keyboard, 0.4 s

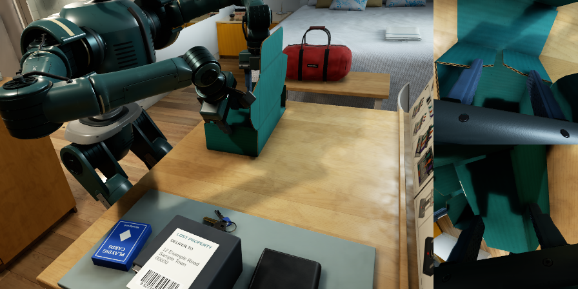R 5 354 722, 24 81 54, -32 59 -74, 58. L 100 368 911, 0 100 -6, 91 -3 -41, 57. Base. Camera 450, -4 51 86, 100 8 0

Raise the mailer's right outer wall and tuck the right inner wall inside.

R> a2 f5 s4 k3 j1 x6
